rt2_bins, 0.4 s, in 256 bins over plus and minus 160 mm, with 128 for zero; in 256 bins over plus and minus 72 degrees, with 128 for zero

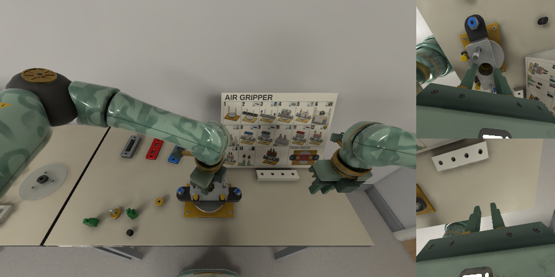R 339 -321 142, 0 0 -100, 1 -100 0, 23. L 363 -2 122, 0 0 -100, 87 -50 0, 39. Base. Head 0 48. Camera 132 0 592, 67 0 -74, 0 -100 0

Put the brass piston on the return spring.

0 128 128 128 128 128 128 203 119 143 172 128 128 128 190 128 128 128 128 128
